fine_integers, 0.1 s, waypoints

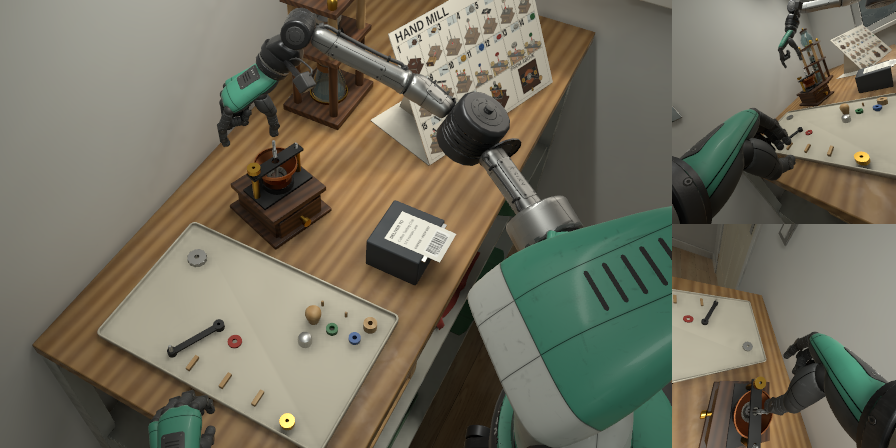R 647 -388 1099, 1 0 -100, 85 53 1, 49, tips 15 1 125, 15 88 126, 6 43 74, -9 40 66, -22 39 59. L 564 85 968, 1 -55 -83, -41 76 -51, 16, tips 15 -32 124, 21 -62 125, 4 -62 125, -13 -63 122, -28 -65 109. Base. Camera 256 473 2004, 16 -61 -78, -97 -25 -1
64683,-38799,109934,15245,27402,98,4938,1525,135,12502,1512,8804,12550,592,4341,7375,-947,4044,6603,-2153,3870,5925,56430,8515,96826,6079,-28400,8576,1563,1533,-3157,12427,2103,-6230,12501,384,-6209,12526,-1260,-6257,12163,-2779,-6500,10916,0,0,0

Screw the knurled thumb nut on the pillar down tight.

64618,-38838,109295,15280,27455,12,3758,1524,969,12455,1516,7619,12547,592,4343,7386,-950,4064,6560,-2093,3867,5881,56404,8450,96832,6011,-28460,8593,1573,1541,-3136,12431,2103,-6236,12482,386,-6259,12496,-1264,-6312,12168,-2775,-6425,10919,-8,21,7
